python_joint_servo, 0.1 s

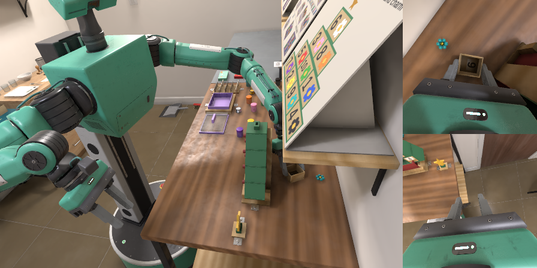R joints 104 102 -91 139 -96 73 -152, 413 -421 247, 50 9 -86, 18 -98 0, 40. L joints 76 23 -90 76 77 -56 4, 728 36 33, 28 -32 -90, -77 -64 -1, 53. Torso joints 612. Base. Camera 781 -629 697, -41 69 -59, 90 41 -14
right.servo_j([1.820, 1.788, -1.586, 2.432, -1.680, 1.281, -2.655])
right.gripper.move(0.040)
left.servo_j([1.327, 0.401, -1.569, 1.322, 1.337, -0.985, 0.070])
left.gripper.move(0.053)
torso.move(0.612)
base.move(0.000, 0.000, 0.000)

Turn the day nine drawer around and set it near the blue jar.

left.servo_j([1.328, 0.401, -1.568, 1.321, 1.339, -0.987, 0.067])
left.gripper.move(0.043)
